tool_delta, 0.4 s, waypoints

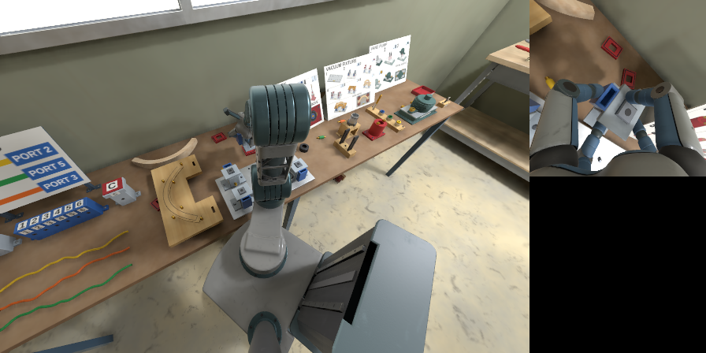R -95 553 634, -27 79 54, 89 0 45, 70, tips 0 -44 157, 31 0 154, 0 45 157, -35 0 155. Base. Head -55 55. Camera 1547, 0 82 57, 100 0 0

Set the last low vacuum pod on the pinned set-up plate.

R473547477467500542485t500516496i493499498m501474491r511499496 B500500500
